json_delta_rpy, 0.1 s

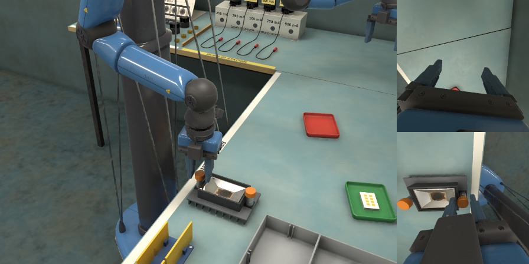R 225 -222 67, 0 0 -100, -96 -27 1, 34. L 457 548 204, 4 2 -100, 96 -29 4, 94. Base. Camera 634 -848 712, -45 69 -57, 83 55 0

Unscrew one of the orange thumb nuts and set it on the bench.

{"right": {"position": {"x": 0.2, "y": 0.1, "z": -0.3}, "rotation": {"roll": -0.2, "pitch": -0.1, "yaw": -11.9}}}
